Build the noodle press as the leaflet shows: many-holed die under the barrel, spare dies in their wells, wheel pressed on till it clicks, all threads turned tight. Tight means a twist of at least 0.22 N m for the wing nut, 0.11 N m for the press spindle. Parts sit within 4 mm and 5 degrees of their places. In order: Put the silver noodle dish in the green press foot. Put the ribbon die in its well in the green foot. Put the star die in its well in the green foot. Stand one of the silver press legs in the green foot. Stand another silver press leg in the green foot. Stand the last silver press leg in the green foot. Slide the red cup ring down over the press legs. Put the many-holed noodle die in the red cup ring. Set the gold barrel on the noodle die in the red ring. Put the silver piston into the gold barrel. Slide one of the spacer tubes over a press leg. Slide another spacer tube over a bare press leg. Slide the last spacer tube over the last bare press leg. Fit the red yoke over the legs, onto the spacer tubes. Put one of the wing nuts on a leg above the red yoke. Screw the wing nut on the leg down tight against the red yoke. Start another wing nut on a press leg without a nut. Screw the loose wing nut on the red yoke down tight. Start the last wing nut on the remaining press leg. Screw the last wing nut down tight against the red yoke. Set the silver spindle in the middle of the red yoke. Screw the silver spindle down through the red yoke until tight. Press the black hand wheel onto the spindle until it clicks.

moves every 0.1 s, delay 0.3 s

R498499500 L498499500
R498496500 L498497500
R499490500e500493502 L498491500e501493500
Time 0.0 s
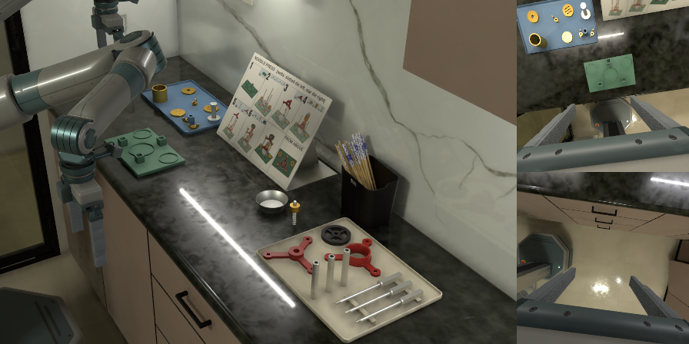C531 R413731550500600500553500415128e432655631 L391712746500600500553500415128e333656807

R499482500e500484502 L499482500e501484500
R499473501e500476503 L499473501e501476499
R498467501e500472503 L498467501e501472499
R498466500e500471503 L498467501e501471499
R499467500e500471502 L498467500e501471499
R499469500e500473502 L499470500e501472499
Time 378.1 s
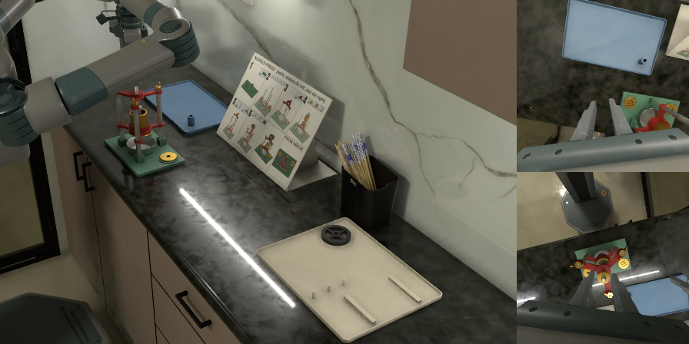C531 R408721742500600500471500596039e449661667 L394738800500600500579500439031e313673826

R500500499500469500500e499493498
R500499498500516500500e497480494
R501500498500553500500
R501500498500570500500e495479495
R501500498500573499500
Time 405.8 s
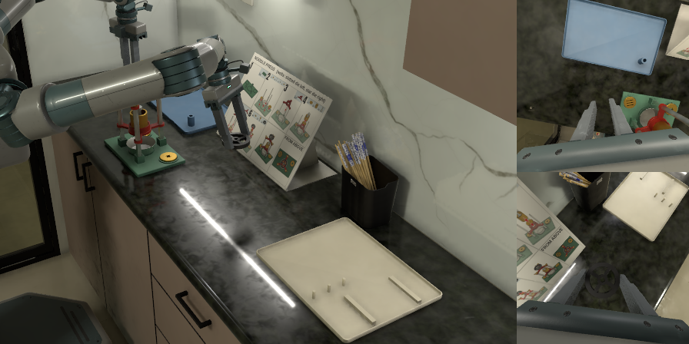C531 R485739686527595485452500412078e457655612 L394738800500600500579500439031e313673827

R442478542e487479549
R442478542500501500500e485480550
R441478542e483481551
R442478542500502501500e481482551
R442479542e478483552
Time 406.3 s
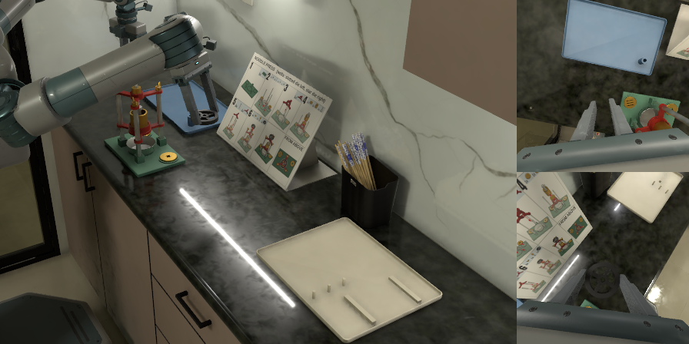C531 R462730703527595484450500413078e453646629 L394738800500600500579500439031e313673827

R442479542e476484552
R441481542501501500500e473486552
R441481542501501500500e471487552
R441483542e468489552
R443484542500501500500
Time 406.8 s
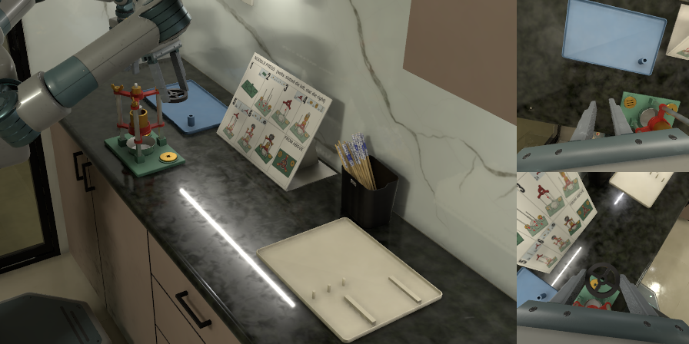C531 R439721721526595483448499414078e445638650 L394738800500600500579500439031e313673827

R448490538
R455495532
R468502522501501500500
R481507512
R492509504
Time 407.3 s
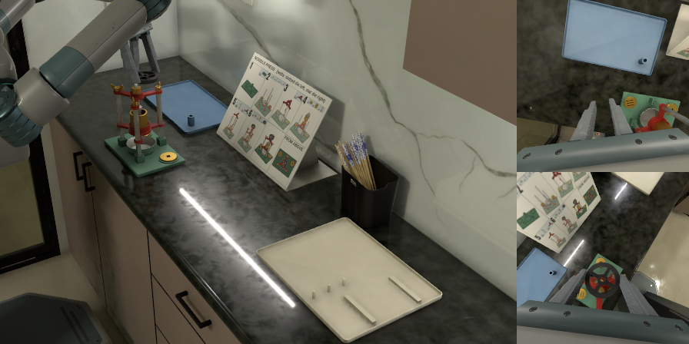C531 R416715738527595483447499415078e431633671 L394738800500600500579500439031e313673826

R497507500
R499505499
hold
hold
hold
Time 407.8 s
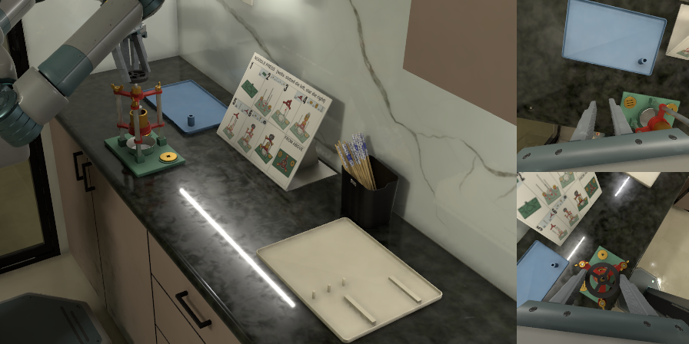C531 R410718742527595483446500416078e427634678 L394738800500600500579500439031e313673826

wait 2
R500501497
R499503496501500501500
R499505495
R499506495501499501500
R500506496
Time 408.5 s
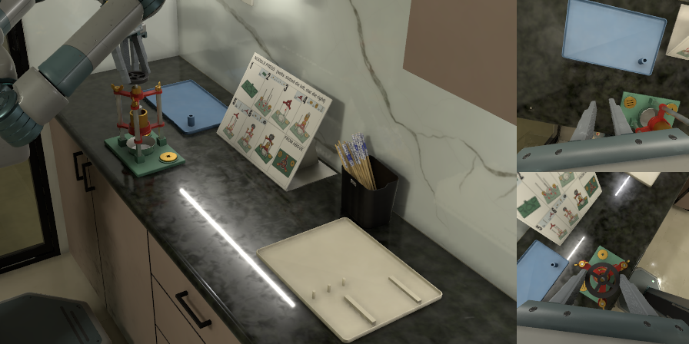C531 R410719742526595483446500416078e427634679 L394738800500600500579500439031e313673826

R500506497
R500506498
R499507499
R499507499
R499507498
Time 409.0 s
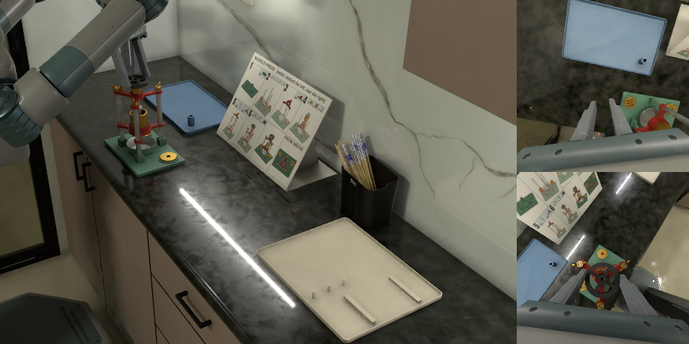C531 R410722741526595484447500415078e429635678 L394738800500600500579500439031e313673826

R499507498
R499506498
R499505498
R500499498
hold
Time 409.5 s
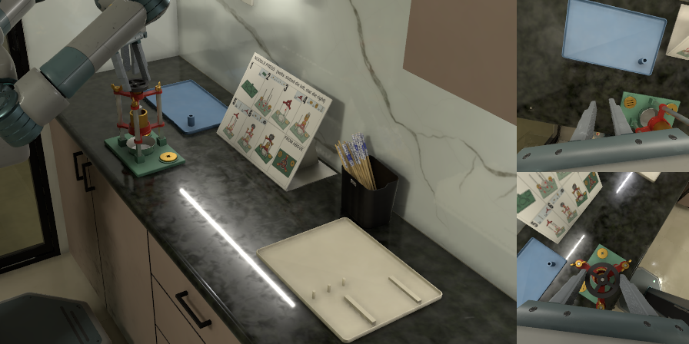C531 R410725741526595484447500415078e429637679 L394738800500600500579500439031e313673826

hold
hold
R499499498
hold
R499500499
R499503499
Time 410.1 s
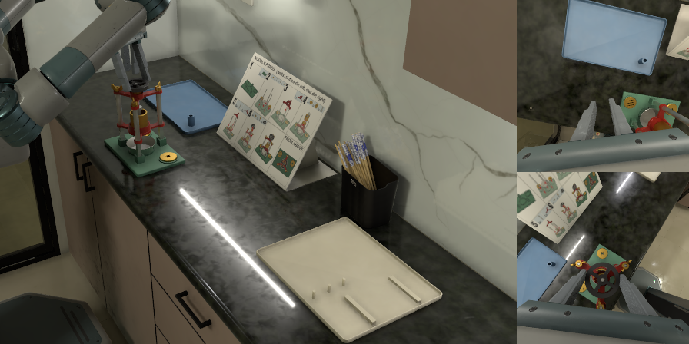C531 R410725741526595484447500415078e429637679 L394738800500600500579500439031e313673826

R499506499
R499509499
R499510499
R499512499
R500512498
R499511498
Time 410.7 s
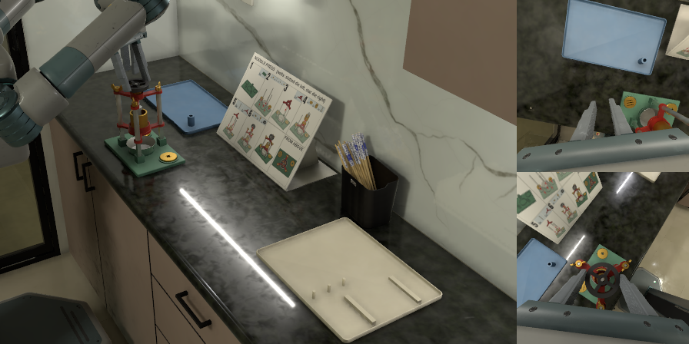C531 R409725741526595484447501415078e429637679 L394738800500600500579500439031e313673826

R499509498
R499505498
R499501498
R499497498
R499495498
hold
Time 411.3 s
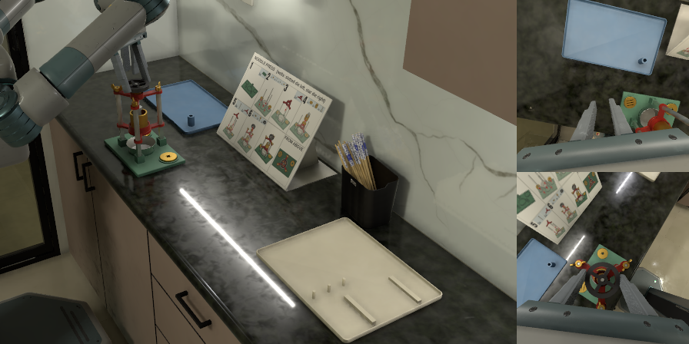C531 R410725741526595484447501415078e429638679 L394738800500600500579500439031e313673826

hold
hold
R499499498500500500500
hold
hold
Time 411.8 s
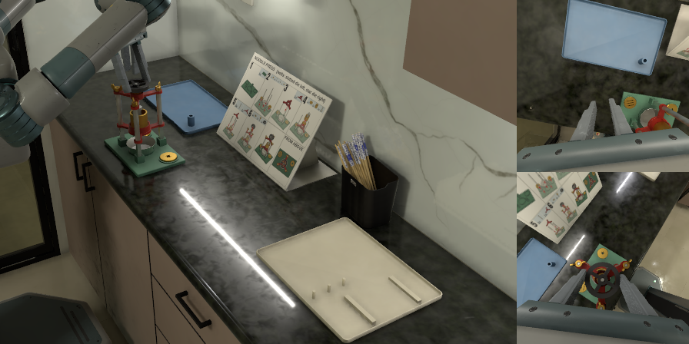C531 R410725741526595485447501415078e429638679 L394738800500600500579500439031e313673826

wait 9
R500499498500500500515
hold
hold
hold
R500499499
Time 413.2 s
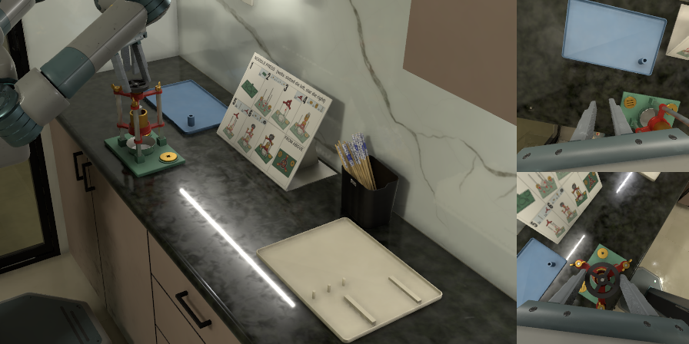C531 R409725741526595485447501415092e429638679 L394738800500600500579500439031e313673826

R499493499
R499485498
R496474493500500501500
R492465486
R485461474
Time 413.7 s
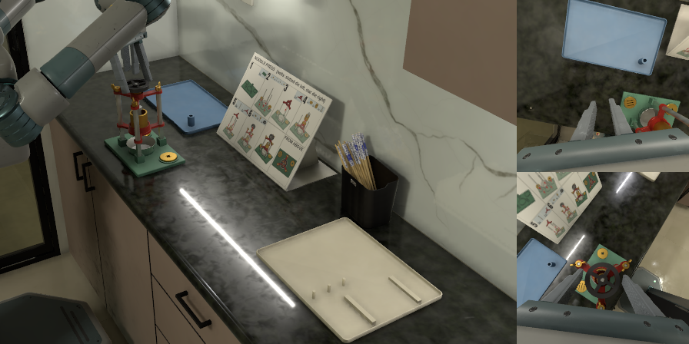C531 R410725741526595485447501415093e429638679 L394738800500600500579500439031e313673826

R478460462
R472463452
R468466446
R466471443499500500500e493471465
R466476442e487468464
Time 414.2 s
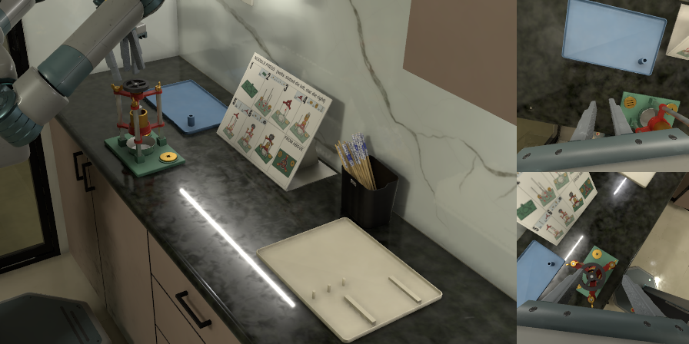C531 R405711733525596485447501415093e428630672 L394738800500600500579500439031e313673826

R468482446e480465465
R472488453e482470469
R479495463e485478478
R485500474e489485486
R491504484e490489492
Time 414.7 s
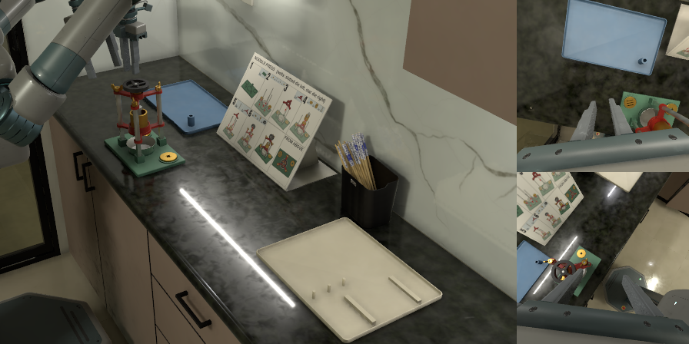C531 R392701712526595485447501415093e424617657 L394738800500600500579500439031e313673826

R495504491e491491495
R497503495e493495497
R498502496e497498499
hold
hold
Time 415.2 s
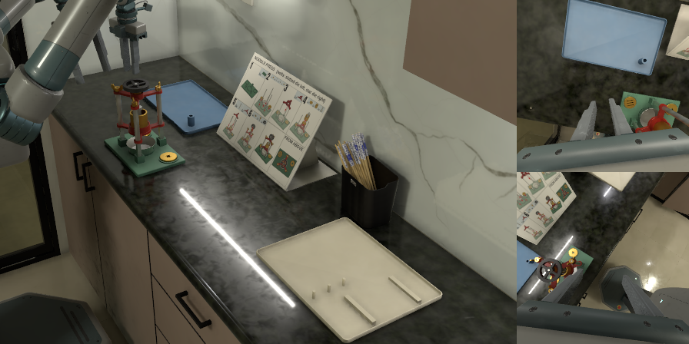C531 R387701704526595484447500415093e418609650 L394738800500600500579500439031e313673826

hold
hold
hold
hold
hold
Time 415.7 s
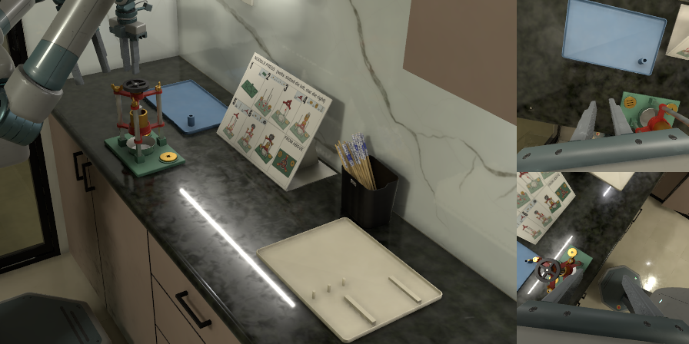C531 R387702703525595484447500415093e417608650 L394738800500600500579500439031e313673826

hold
hold
hold
hold
hold
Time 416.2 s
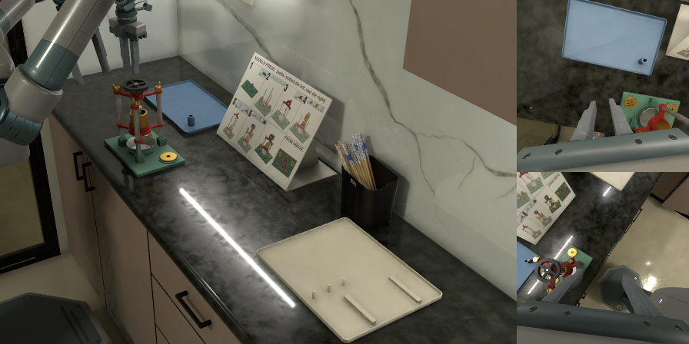C531 R387702703525595484447500415093e417608650 L394738800500600500579500439031e313673826

done
